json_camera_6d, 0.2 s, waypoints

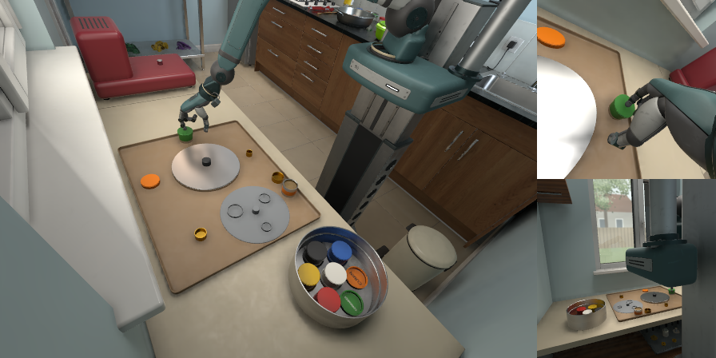R -272 -189 916, -6 72 69, -100 -9 1, 42, tips 15 8 124, 15 86 125, 6 43 74. Base. Camera 626, 14 -69 -71
{"arm": {"position": [-0.272, -0.189, 0.916], "rotation": [-0.068, 0.687, -0.724, -0.996, -0.092, 0.007], "gripper": 0.042, "thumb": [0.015, 0.008, 0.124], "index": [0.015, 0.086, 0.125], "middle": [0.006, 0.043, 0.074]}, "base": [0.000, 0.000, 0.000]}

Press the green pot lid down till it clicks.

{"arm": {"position": [-0.279, -0.199, 0.906], "rotation": [-0.080, 0.678, -0.731, -0.995, -0.100, 0.016], "gripper": 0.043, "thumb": [0.015, 0.007, 0.124], "index": [0.016, 0.089, 0.126], "middle": [0.006, 0.043, 0.074]}, "base": [0.000, 0.000, 0.000]}
